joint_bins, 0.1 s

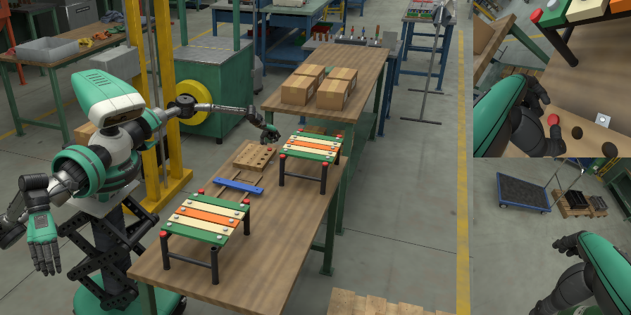R joints -31 62 91 119 64 -110 32, 286 -576 306, 0 1 -100, 70 -71 0, 96, tips 15 -12 123, 21 106 124, 4 106 125, -13 107 122, -28 104 102. L joints 82 85 -80 63 72 -49 36, 481 731 80, 0 0 -100, -65 -76 0, 21, tips 16 -22 106, 17 -72 107, 7 -44 74, -10 -40 66, -21 -39 59. Torso joints 199. Base. Camera 1175 -1304 1179, -35 80 -48, 92 39 -2

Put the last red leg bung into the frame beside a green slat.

128 128 128 128 128 128 128 255 128 128 128 128 128 128 128 128 128 128 128 128 128 128 128 135 125 113 119 138 137 123 55 128 128 128 128 128 128 128 128 128 128 128 128 128 128 128 127 128 128 128
